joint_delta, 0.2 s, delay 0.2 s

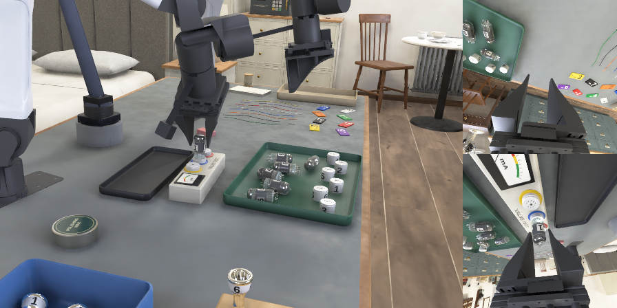R joints 38 6 110 51 63 -62, 291 -62 71, -13 48 -87, -97 -24 1, 31. L joints 14 9 90 71 95 34, 366 211 137, 18 4 -98, -35 94 -3, 38. Camera 695 -771 344, -40 85 -34, 90 44 4

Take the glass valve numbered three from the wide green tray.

R496483395596479472500 L514501506490512516500
